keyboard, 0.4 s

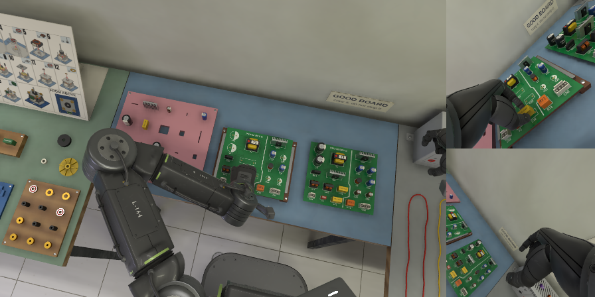R 399 652 205, 0 100 0, -4 0 100, 29, tips 13 10 104, 12 68 105, 6 37 63, -8 34 56, -18 32 50. L 66 955 223, 0 100 0, -21 0 -98, 2, tips 13 -28 105, 13 -48 106, 5 -37 53, -8 -35 47, -18 -35 43. Base. Camera 1009, 0 95 32, 100 0 0

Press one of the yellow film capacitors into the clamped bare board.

L> x1
